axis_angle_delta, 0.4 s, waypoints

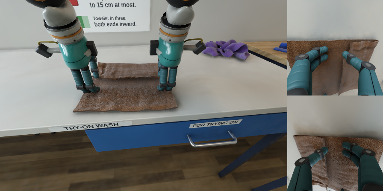R 501 -99 853, 31 -2 -95, -95 2 -31, 37, tips 0 -27 146, 12 26 146, -12 27 147. L 514 116 854, 32 -1 -95, 95 -4 32, 37, tips 0 27 146, 12 -26 147, -12 -26 147. Base. Head -6 40. Camera 193 -8 1052, 76 -8 -64, -10 -100 0

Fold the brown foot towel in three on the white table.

right position: -6.4 0.7 1.0; rotation: 0.06 1.00 -0.01 12.8; gripper: 3.6; thumb: 0.0 0.0 0.0; index: 0.0 0.0 0.0; middle: 0.0 0.0 0.0
left position: -6.7 0.5 1.0; rotation: 0.03 1.00 0.00 13.0; gripper: 3.7; thumb: 0.0 0.0 0.0; index: 0.0 0.0 0.1; middle: 0.0 0.0 0.0
base: 0.0 0.0 0.0
